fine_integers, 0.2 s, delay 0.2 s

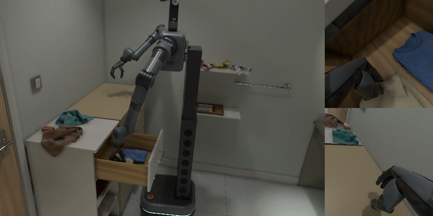R 500 -269 1143, -5 -1 -100, 94 34 -5, 41, tips 17 18 124, 26 76 125, 6 76 125, -15 76 121. L 291 473 803, -50 4 -87, -86 8 50, 3, tips 12 -31 124, 24 -49 124, 6 -52 127, -13 -48 121. Base. Camera -31 1776 1735, 6 -92 -38, -99 -9 5
50009,-26927,114268,-17899,-25442,578,4127,1699,1784,12351,2615,7562,12454,560,7559,12457,-1519,7598,12077,29109,47254,80254,18446,-20174,-5323,250,1228,-3118,12371,2360,-4850,12406,560,-5187,12707,-1267,-4815,12071,0,0,0

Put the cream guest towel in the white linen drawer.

50011,-26946,114261,-17898,-25442,578,4103,1709,1772,12352,2627,7524,12451,560,7561,12453,-1537,7598,12074,31229,47162,79135,19087,-20897,-4302,36,1943,-5424,11606,2285,-3934,11967,560,-4140,12168,-1310,-4704,12128,9,0,1
